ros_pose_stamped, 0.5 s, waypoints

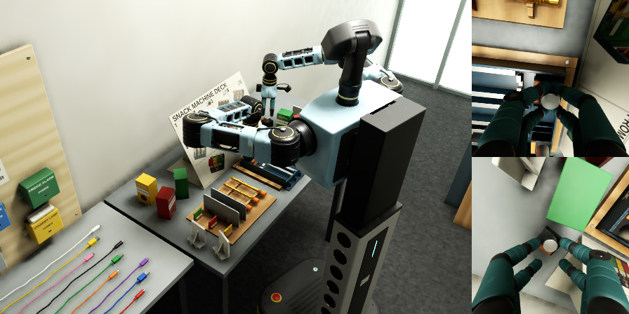R 555 -157 886, 0 0 -100, -70 71 0, 26, tips 19 -21 131, 19 21 131, -19 21 131, -19 -21 131. L 399 73 854, -1 -1 -100, 93 36 -1, 0, tips 19 6 130, 19 -5 131, -19 -6 131, -19 5 131. Base. Camera -635 978 1948, 61 -49 -63, -62 -78 1
right_pose: {position: {x: 0.5553, y: -0.1574, z: 0.8858}, orientation: {x: -0.381, y: 0.925, z: 0.000, w: 0.000}}
right_gripper: {position: 0.0260}
right_thumb: {thumb_x: 0.0186, thumb_y: -0.0211, thumb_z: 0.1310}
right_index: {index_x: 0.0186, index_y: 0.0210, index_z: 0.1313}
right_middle: {middle_x: -0.0186, middle_y: 0.0211, middle_z: 0.1308}
right_ring: {ring_x: -0.0186, ring_y: -0.0210, ring_z: 0.1309}
left_pose: {position: {x: 0.3987, y: 0.0730, z: 0.8543}, orientation: {x: 0.566, y: 0.824, z: -0.007, w: 0.001}}
left_gripper: {position: 0.0000}
left_thumb: {thumb_x: 0.0191, thumb_y: 0.0055, thumb_z: 0.1304}
left_index: {index_x: 0.0186, index_y: -0.0055, index_z: 0.1310}
left_middle: {middle_x: -0.0186, middle_y: -0.0057, middle_z: 0.1312}
left_ring: {ring_x: -0.0186, ring_y: 0.0054, ring_z: 0.1313}
base: {forward: 0.0000, left: 0.0000, turn_left: 0.000}

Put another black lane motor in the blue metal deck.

right_pose: {position: {x: 0.5558, y: -0.1566, z: 0.8857}, orientation: {x: -0.382, y: 0.924, z: -0.001, w: 0.000}}
right_gripper: {position: 0.0261}
right_index: {index_x: 0.0186, index_y: 0.0211, index_z: 0.1312}
right_middle: {middle_x: -0.0186, middle_y: 0.0212, middle_z: 0.1308}
right_ring: {ring_x: -0.0186, ring_y: -0.0211, ring_z: 0.1309}
left_pose: {position: {x: 0.3990, y: 0.0729, z: 0.8421}, orientation: {x: 0.566, y: 0.824, z: 0.001, w: 0.002}}
left_thumb: {thumb_x: 0.0187, thumb_y: -0.0064, thumb_z: 0.1245}
left_index: {index_x: 0.0186, index_y: 0.0145, index_z: 0.1199}
left_middle: {middle_x: -0.0186, middle_y: 0.0141, middle_z: 0.1202}
left_ring: {ring_x: -0.0186, ring_y: -0.0150, ring_z: 0.1203}
base: {forward: 0.0002, left: -0.0001, turn_left: -0.001}
